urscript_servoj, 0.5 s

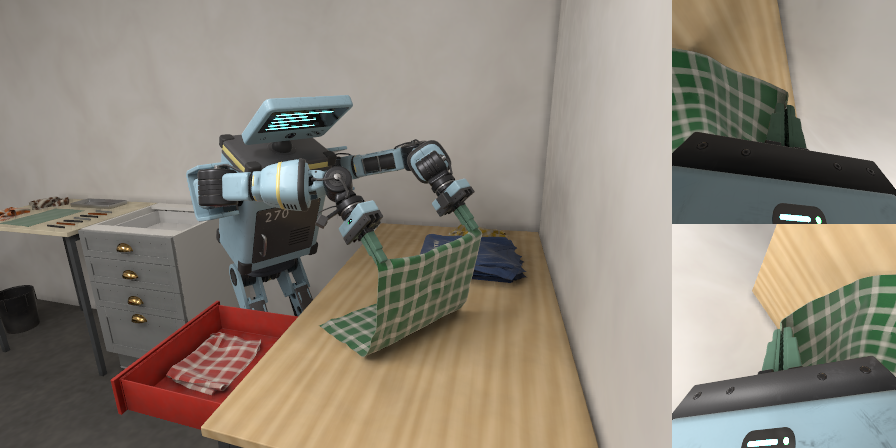R joints 127 21 -100 73 67 -63 -31, 729 -127 1100, 69 0 -72, -72 -1 -69, 2. L joints 126 32 -99 77 68 -61 -36, 729 207 1099, 69 0 -72, 72 0 69, 2. Torso joints 440. Base. Camera 1383 -716 1448, -78 56 -29, 60 80 -5
servoj([2.2130, 0.3706, -1.7498, 1.2711, 1.1688, -1.0989, -0.5371]) # right
rq_move(249) # right
servoj([2.2020, 0.5541, -1.7263, 1.3465, 1.1793, -1.0645, -0.6368]) # left
rq_move(249) # left
set_torso([0.440])
set_base([0.000, 0.000, 0.0000])

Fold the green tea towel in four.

servoj([2.1245, 0.3367, -1.7771, 1.1917, 1.0167, -0.9666, -0.4743]) # right
rq_move(252) # right
servoj([2.1108, 0.5156, -1.7460, 1.2677, 1.0271, -0.9269, -0.5741]) # left
rq_move(255) # left
set_base([0.000, 0.000, -0.0002])
